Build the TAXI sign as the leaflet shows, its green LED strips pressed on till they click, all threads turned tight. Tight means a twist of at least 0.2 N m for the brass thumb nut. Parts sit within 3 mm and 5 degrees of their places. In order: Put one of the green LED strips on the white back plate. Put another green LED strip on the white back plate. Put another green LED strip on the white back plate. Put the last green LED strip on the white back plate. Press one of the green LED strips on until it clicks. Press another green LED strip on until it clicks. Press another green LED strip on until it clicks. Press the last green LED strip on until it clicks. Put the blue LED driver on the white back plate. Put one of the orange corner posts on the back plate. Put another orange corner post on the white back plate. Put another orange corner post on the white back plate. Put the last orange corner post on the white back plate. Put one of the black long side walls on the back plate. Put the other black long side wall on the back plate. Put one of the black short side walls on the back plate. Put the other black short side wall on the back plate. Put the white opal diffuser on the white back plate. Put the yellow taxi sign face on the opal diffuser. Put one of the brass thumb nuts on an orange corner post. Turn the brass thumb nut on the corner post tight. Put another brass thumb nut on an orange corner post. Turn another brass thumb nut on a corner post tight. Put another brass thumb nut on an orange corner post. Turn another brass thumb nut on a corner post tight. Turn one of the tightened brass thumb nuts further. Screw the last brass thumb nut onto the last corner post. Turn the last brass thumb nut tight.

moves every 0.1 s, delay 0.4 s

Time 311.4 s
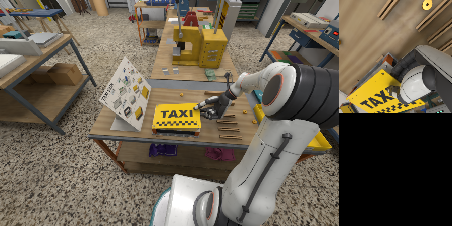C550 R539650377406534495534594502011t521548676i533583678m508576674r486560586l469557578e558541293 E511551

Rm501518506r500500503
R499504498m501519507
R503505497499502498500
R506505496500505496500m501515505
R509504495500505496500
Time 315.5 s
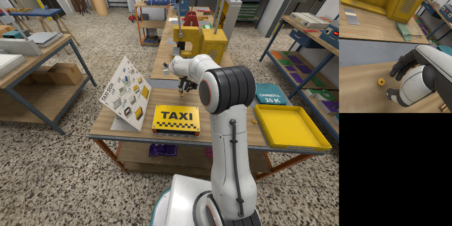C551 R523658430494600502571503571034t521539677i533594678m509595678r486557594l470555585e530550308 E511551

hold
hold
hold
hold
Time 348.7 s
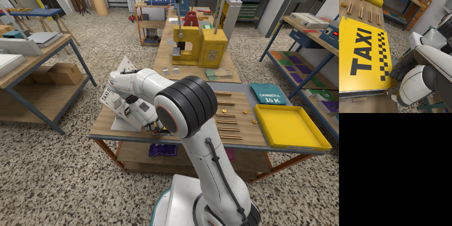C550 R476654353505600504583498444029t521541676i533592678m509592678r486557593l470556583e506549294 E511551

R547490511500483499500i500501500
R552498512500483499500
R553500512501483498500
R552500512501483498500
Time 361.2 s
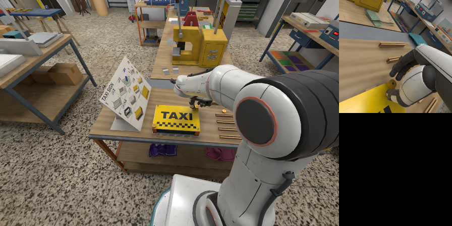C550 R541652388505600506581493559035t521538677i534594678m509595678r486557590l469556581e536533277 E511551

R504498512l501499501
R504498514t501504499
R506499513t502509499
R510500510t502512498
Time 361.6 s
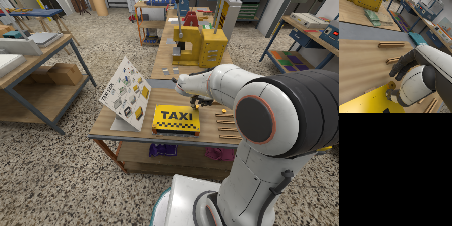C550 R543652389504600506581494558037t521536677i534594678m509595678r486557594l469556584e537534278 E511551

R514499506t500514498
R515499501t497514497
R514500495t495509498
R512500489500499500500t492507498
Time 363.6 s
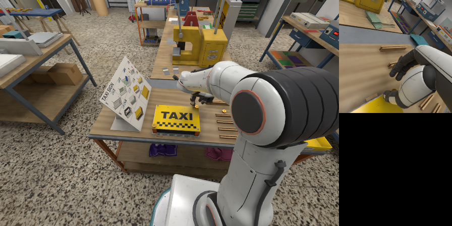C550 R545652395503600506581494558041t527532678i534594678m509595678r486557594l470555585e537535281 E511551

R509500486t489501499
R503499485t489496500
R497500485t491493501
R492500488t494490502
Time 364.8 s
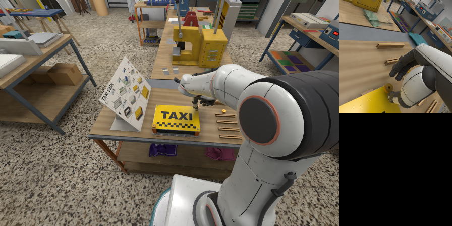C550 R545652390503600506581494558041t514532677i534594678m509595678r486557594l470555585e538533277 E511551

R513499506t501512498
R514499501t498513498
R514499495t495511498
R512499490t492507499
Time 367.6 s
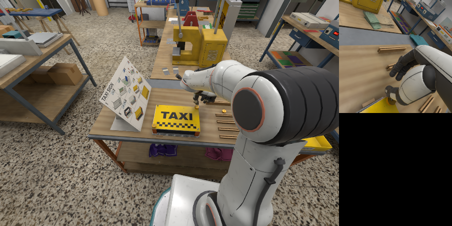C551 R548652396503600506581494558028t526545676i534594678m509595678r486557594l470555585e538535282 E511551

R492499490t500493502
R489500493t501491502
R487500498t503489502
R486500503t505488502
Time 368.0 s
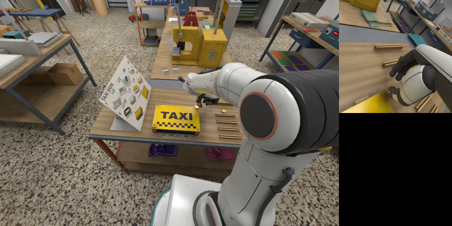C550 R550652391503600506581494558027t518547675i534594678m509595678r486557594l470555585e539534278 E511551

R488500505t509490503
R494501504t511495502
Rt510501501
Rt505504500
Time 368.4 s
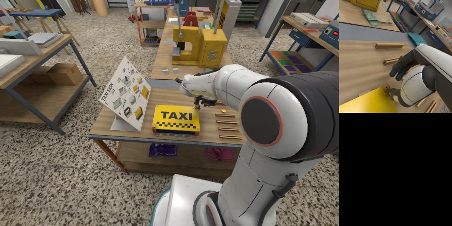C550 R546652389503600506581494558032t513541675i534594678m509595678r486557594l470555585e538533276 E511551

Rt503506499
R500499503t502508499
R499499508t501509498
R500499512t500510498
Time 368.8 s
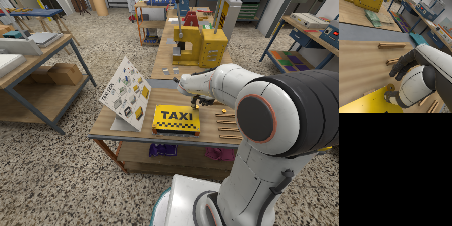C550 R544652390503600506581494558043t524531678i534594678m509595678r486557594l470555585e537534278 E511551

R505499513t500512498
R510499510t498512498
R513499505t497512498
R514499499t495508498
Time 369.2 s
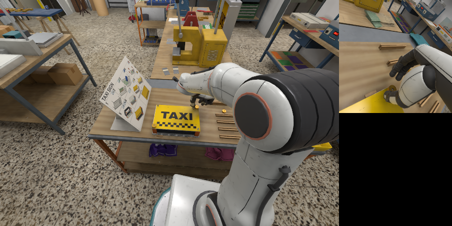C550 R544652392503600506581494558041t525532678i534594678m509595678r486557594l470555585e537534279 E511551

R514500494t493504499
R512499490t492501499
R508499487t493498500
R502499487t496496501
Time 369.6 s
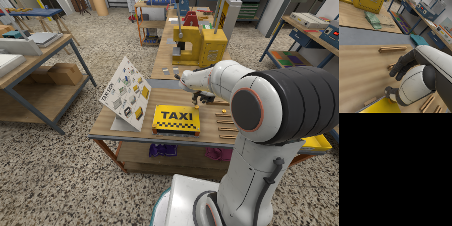C551 R547652396503600506581494558031t527542676i534594678m509595678r486557594l470555585e537535282 E511551

R497500487t497494502
R492499489t499492502
R489500492t501491502
R486500497t503490502
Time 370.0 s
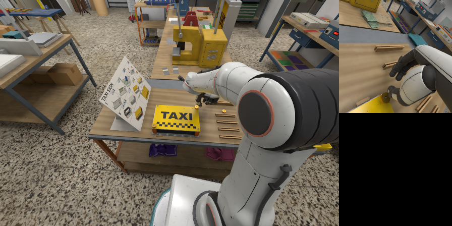C550 R551652392503600506581494558026t520547675i534594678m509595678r486557594l470555585e538534279 E511551

R483500501t505489502
R483501503498500499500t508491502
R486505501495500498500t509497501
R492506498494501498500t504502500
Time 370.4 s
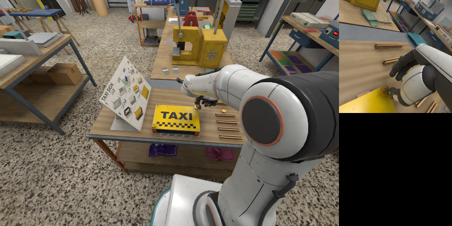C550 R548652389503600506581494558029t515544675i534594678m509595678r486557594l470555585e538533276 E511551

R497503498t501503500
R499502499499500500500t501501500
hold
R501502499
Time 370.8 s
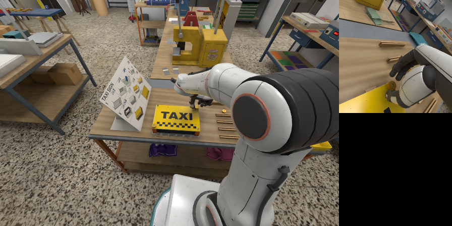C550 R542653389506600502581494559037t521536677i534594678m509595678r486557594l470555585e536534279 E511551

Rt501504500i500494500m500495500
Rt500504500
Rt500505500i500494500m500495500
Rt500505500i500494500m500495500
Rt500505500i500494500m500495500
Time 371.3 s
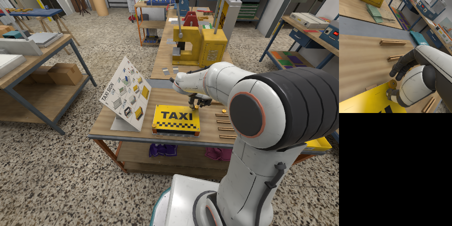C550 R541653388505600500581496558034t521539676i534594678m509594678r486557594l470555585e536535280 E511551

Rt501505500i500493500m500495500
Rt501506500i500498500m500500499
Rt501502499i499497499m500499499
R501503499501507499500t501510497i498494498m500495498r500500498l500501498
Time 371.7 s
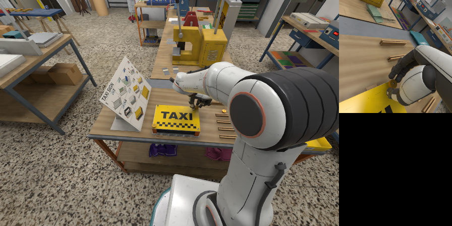C550 R541653388505600500581496558022t521543677i534585679m509587678r486557594l470555585e536535280 E511551

R501503499501520499500t502518494i498490496m499490496r500500496l501500496
R501502499502532500500t503523493i498488496m499489496r500500496l501501496
R502502499502541500500r500500496l501501496
R502502499502547500500i497489496r500500496l501501496
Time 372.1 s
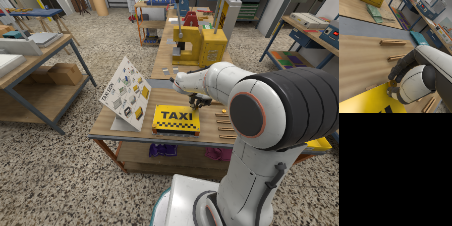C550 R541653388505600500582496557019t521544677i534583679m509586678r486557594l470555585e536535280 E511551

R501502499502548500500t505522493r500500496
R501502498502548500500r500501496l500501497
R501502498502548500500r499501496l500500497
R501502498502548500500t506521494r499501496l500501497
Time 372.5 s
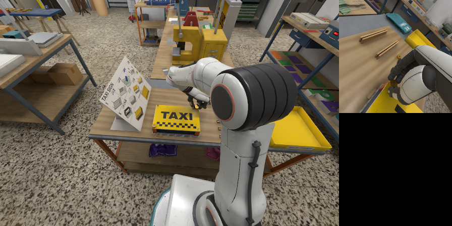C550 R541653389505600501599495509015t519547676i534580678m508584678r486557589l470556580e532539291 E511551

R501501498502547501500
R501501499502543501500r500501497l500501498
R500501499502538501500
R500501499502526501500r500502498l500501498
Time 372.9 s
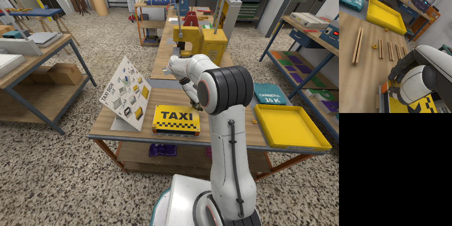C551 R541653388507600501580495440015t519547676i534581678m508584678r486558584l470557576e529550308 E511551

R500501499501512501500
hold
Ri497488496r499502499
R500501499
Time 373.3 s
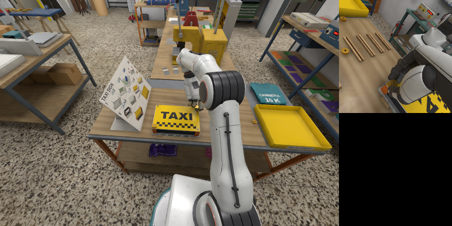C551 R541653388508600500532498405015t520547676i534581678m508585678r486558580l469558573e533560319 E511551

Rt502511497i499494498m500495498r500501500
Rt500501500i500500499m500499500r501499500
Rt500499500i500501500m500501500
Rt500499500i499502500m500502500r500499500
Rt500498500i499502500m500502500
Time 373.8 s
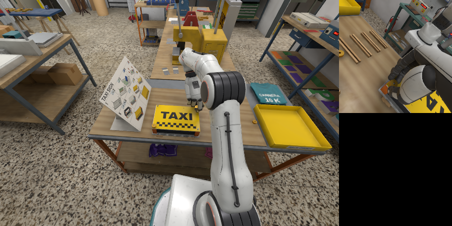C550 R541653388507600500528498404015t520547676i534582678m508585678r486561579l469559572e535561320 E511551

Rt500498500i500502500m500503501
Rt501495500i500508500m500507501r499500504l501497503
Rt501497500i500509499m501508501r500499505l501497508
Rt501499500i500505499m501508501r500498510l500498506
Rm501507502l500499503
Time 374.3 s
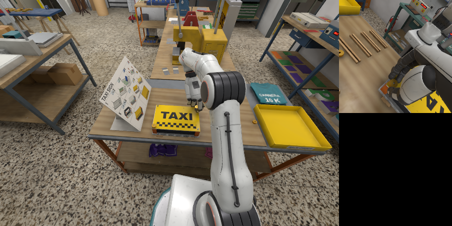C551 R541654388507600500527498404020t520544677i534585678m508586677r486560579l469559572e535561320 E511551

Ri500499501r499500505l501500502
Rr500500503l501500502
Rr500500503l501500502
Rl500500502
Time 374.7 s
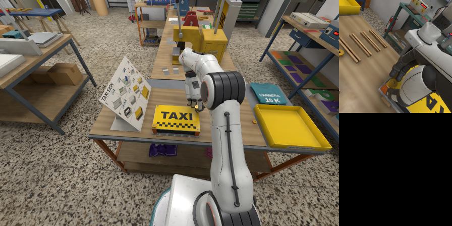C551 R541654388507600500527498404030t521541676i534593677m509592677r486558588l469556579e535561320 E511551

Rm500504502l500500503
R501500499500493500500
R501500499499481500500l501500502
R501500498499468500500
R501501498498459500500m500503502
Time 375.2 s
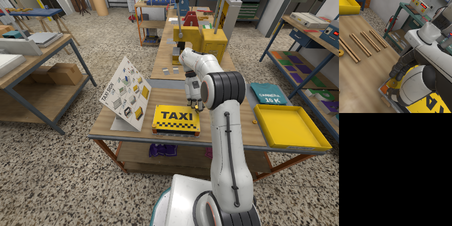C551 R541654388507600500527498404030t521541676i534592679m509593677r486558593l470556582e535561320 E511551

R501500499498454499500
R501500499498452499500m501503502
R500500499498452499500
R500500497497452499500m500499500
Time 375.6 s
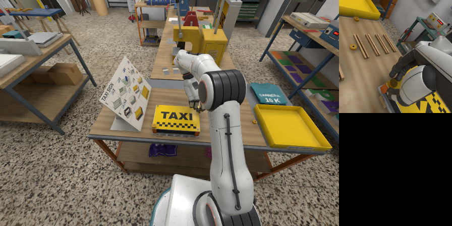C551 R541654388505600500559497419030t521541676i534592679m509593678r486558593l470556584e532558316 E511551

R500499496497453499500t492502500m499496499
R500500494497452499500t487502499
R500500493497456499500t484500500m500498499
R501500491497462500500t482496500
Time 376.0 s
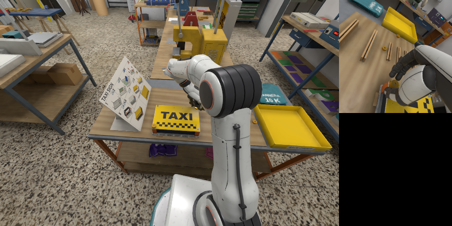C551 R541654389505600501597495478032t530540677i534592679m510596680r486558593l470556584e529547303 E511551

R501501495499474500500t492495501i500493500m500494500
R501501498500488500500t499497501
R501501499500497500500i500493500m500494500
Ri500493499m500494499
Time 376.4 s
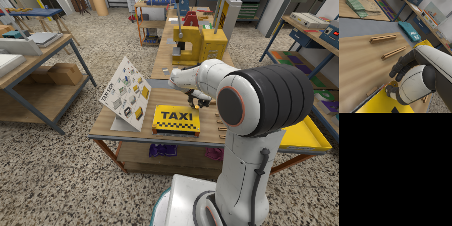C550 R541653389506600499590495544026t524544676i534592679m509592678r486558593l470556584e533537287 E511551

Ri500493499m500499499
Rt500498500i499494499
Rt501508498i499496499m500495498r500500499l500500499
Rt502516496i498493497m500491497r500500496l500500497
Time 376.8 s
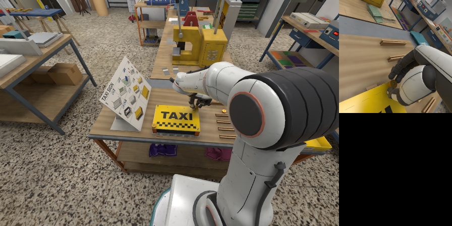C550 R541653389506600499581496559021t521543676i534584679m509586679r486558593l470556584e536535280 E511551

R501501498501508500500t502523494i497490496m499488496l501500496
R501501498502520500500t502521494r500500496l501501496
R501501499502532500500i498489496m499488495r500500496l501501496
R501501499502542500500r500500496l501501497
R501501498502546500500m500487494r500501496l500501497
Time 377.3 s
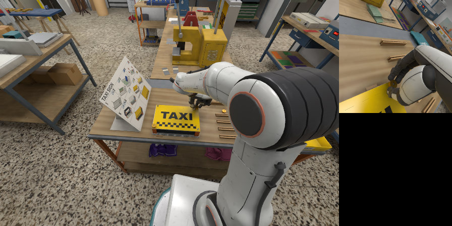C550 R541653388505600500582496558016t521545676i534581678m509584678r486558591l470556582e536535280 E511551

R501501498502549500500t506520494i497492497r500501496l500501497
R502501497502549500500
R501501496502549501500t510519494m499484493r499501496l500501497
R500501496502549501500
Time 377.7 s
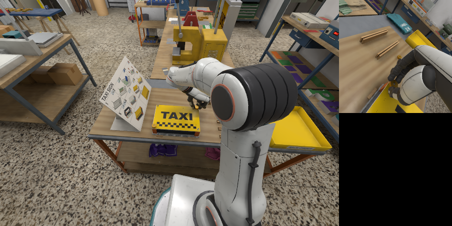C551 R541653389505600501599494510014t517547675i534578677m508585679r486557586l470557577e532539290 E511551

R499501496502549501500t503518494r499502498l500501498
R498501496502546502500t501518494i499495498m499483493r500502499l500501499
R496501497502538502500t498516495m499484493r500502499
R496502497501526502500i500498499m499485494
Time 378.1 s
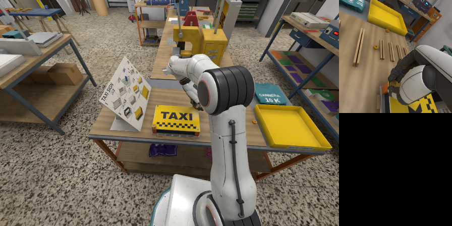C551 R542653389507600502581496442013t522547676i533577677m509586678r486559581l470558573e529550307 E511551

R495502498500512502500
hold
R494502498t497515496i500501501
hold
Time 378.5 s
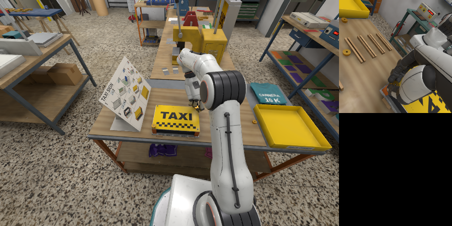C551 R542653388508600501533498406009t524550675i532573675m510587679r486561580l469560572e533560318 E511551

Rt498507498m499492497
Rt500500499i500500499m500499500
Rt500499499i500501499m500501500
Rt500498500m500501500
Rt499498500i500502500m500502500
Rt499497500i500502500m500502500
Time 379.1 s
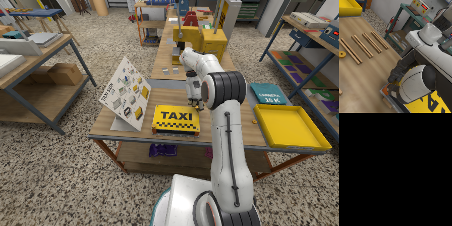C551 R542653389507600500528498404010t524550675i533573676m510588679r486561580l469560572e535561320 E511551

Rt498493501i501511501m499505500r500499502l501498504
Rt497492501i501515501r500497509l500498504
Rt498495501i500515501m499504500r500499507l501497508
Rt499500501i499508502m499503501r500499504l500499505
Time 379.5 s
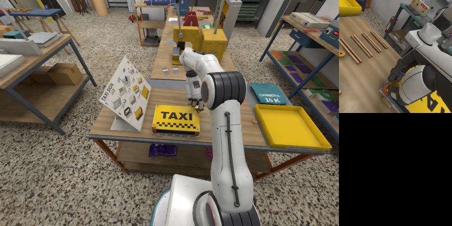C551 R542653388507600500528498404015t525547675i534577676m510589678r486561580l469560572e535561320 E511551

Ri499501501m499502501r500500503l500500504
Rt499502500i499497500l501500502
Ri500497500r500500503l501500502
Rr500500503l501500502
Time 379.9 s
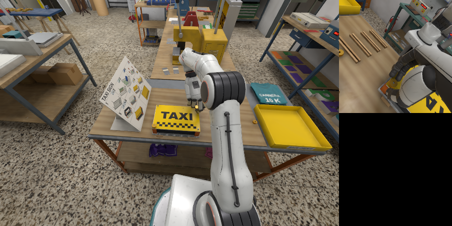C551 R541654388506600500528498404032t522539676i534594677m509592677r486559587l469556579e535561320 E511551

Rm500501502r500500503l500500502
R500500499500494500500r500499502l500499502
R500500499500483500500r500499502
R501501499499472499500
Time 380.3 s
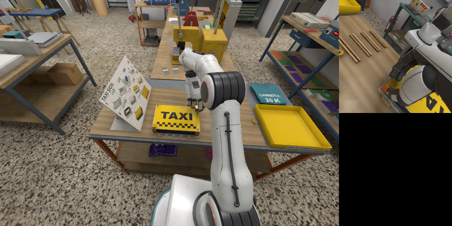C551 R541654388506600500528498404029t521542676i534592678m508592677r486558590l470556582e535561320 E511551

R502501499498464499500m501503502l501500500
R501500499498459499500m501504502
R501500499498457499500
R501500499498458499500
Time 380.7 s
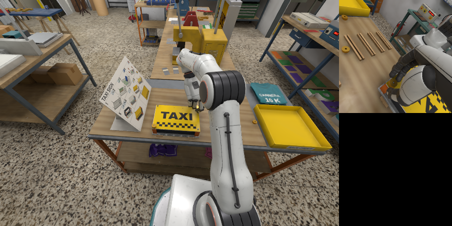C551 R541654388506600500544498410028t521542676i534591678m508591678r486557593l469555584e533560318 E511551

R500500498498458500500m501504501
R500500497498460500500t494501500m500501500
R500499495498467499500t490501500m500498499
R499499494498477499500t489505500i500494500m500493499
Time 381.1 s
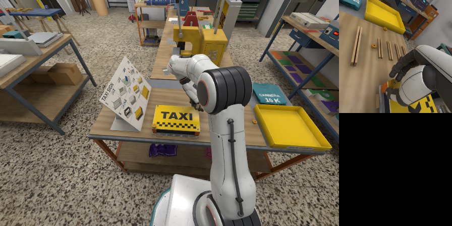C551 R541654389506600500588495452030t525540677i534591678m509591678r486557594l470556584e529551309 E511551

R499500493499489500500t487504500m500493499
Rt486503500i500494500m500494500
Rt486503500i500494500m500499499
Rt485503500i500494500
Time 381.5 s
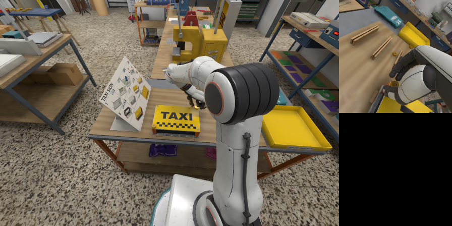C551 R541654389506600501600494505028t535543677i534591678m509593679r486557594l470556584e530542296 E511551

Rt485504500i500494500
R502501493t485505500i500494500
Rt485505500i500494500
R502502494499507500500t485506499i500495499
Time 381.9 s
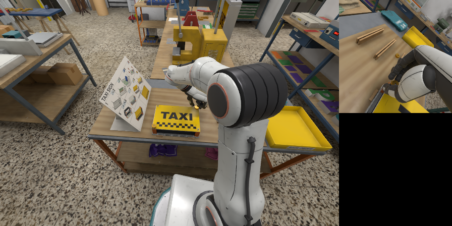C551 R541653389506600501599494510018t536547677i534583678m509590679r486557594l470556584e531541293 E511551

R502502494499518500500t485506499
R502502495500528500500t494505498i498495498m499498499
R502502495501538500500t496514495i497492497m499493497r500500497l500500497
R502502495501542500500t499522492i496489496m499489496r500500496l501500496
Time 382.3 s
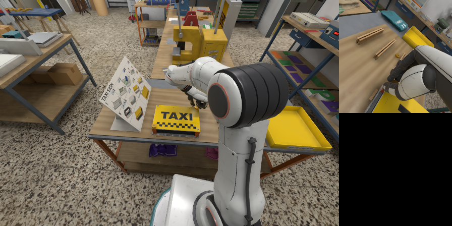C551 R541653389506600501599494509010t530551677i535576679m509590678r486557594l470556584e531540293 E511551

R501502494501544501500t501524491i497490496m499488495r500500496
R501501493502544501500t503524491m499487495r500500496l501501496
R500501492502545501500i498494498r500500496
R498501493501541502500t500521493i499497499m500486495r500500496l501501497
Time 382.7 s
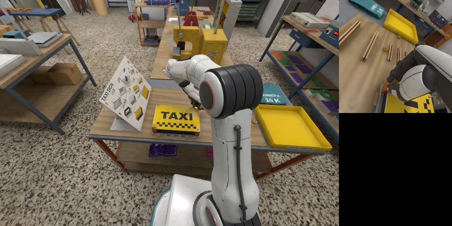C551 R541653389506600502593495464009t524552677i534573678m509590678r486557592l470556583e529546302 E511551

R497501494501535502500t498518493i499496498m500487495r500501496l500501497
R495501494500525502500t495518493m500488496r499501496l500501497
R495501495500511502500
Rr499501497l500501497
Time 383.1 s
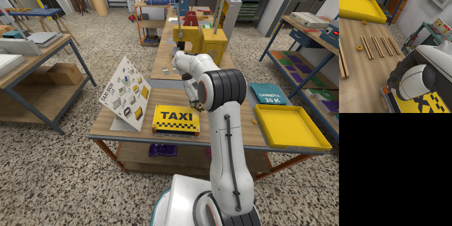C551 R542654389508600502553497415000t529557675i532566675m508590678r486557587l470557578e531557314 E511551

hold
hold
Rt498511497i499497499m499494498
Rt499500500i500499500m500499500r500500501l500500501
